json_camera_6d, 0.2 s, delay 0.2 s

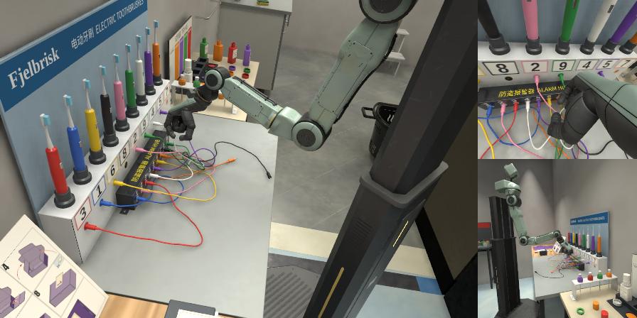R -214 -66 1218, -16 96 21, -78 -26 57, 11, tips 22 35 129, 23 78 131, 8 52 89, -13 49 80. Base. Camera 844, 11 -79 -60
{"arm": {"position": [-0.214, -0.066, 1.218], "rotation": [-0.605, 0.070, -0.793, -0.779, -0.257, 0.572], "gripper": 0.011, "thumb": [0.022, 0.035, 0.129], "index": [0.023, 0.078, 0.131], "middle": [0.008, 0.052, 0.089], "ring": [-0.013, 0.049, 0.080]}, "base": [0.000, 0.000, 0.000]}

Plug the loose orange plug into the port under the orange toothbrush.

{"arm": {"position": [-0.182, -0.070, 1.234], "rotation": [-0.193, 0.227, -0.955, -0.981, -0.041, 0.189], "gripper": 0.012, "thumb": [0.022, 0.034, 0.129], "index": [0.023, 0.078, 0.131], "middle": [0.008, 0.052, 0.089], "ring": [-0.013, 0.049, 0.079]}, "base": [0.000, 0.000, 0.000]}
